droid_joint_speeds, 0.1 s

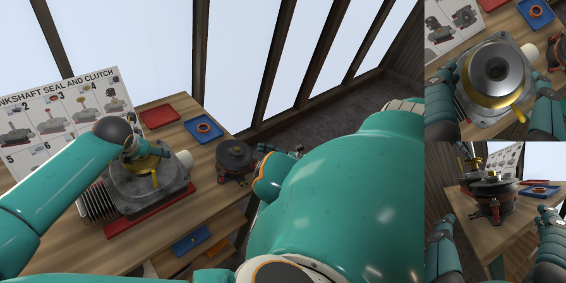R joints -8 74 -51 114 -132 -43 -98, 277 -247 40, 74 67 -7, 67 -74 -6, 126, tips 0 -80 142, 12 79 144, -12 78 144. L joints 82 65 -72 114 -104 54 -66, 499 103 179, 36 -39 -85, -73 -68 1, 126, tips 0 74 145, 12 -74 146, -12 -73 146. Torso joints 479. Base. Camera 72 326 708, 44 -55 -71, -74 -67 7

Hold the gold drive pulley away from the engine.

[0.00, 0.00, 0.00, 0.00, 0.00, 0.00, 0.00, 0.00, 0.000, 0.000, 0.000, 0.000, 0.000, 0.000, 0.000, 0.000, 0.000, -0.02, 0.00, -0.01, -0.01, -0.01, -0.02, -0.02, 0.01, 0.000, -0.016, 0.010, 0.000, 0.015, 0.009, 0.000, 0.025, 0.006, 0.000, 0.000, 0.000, 0.00]
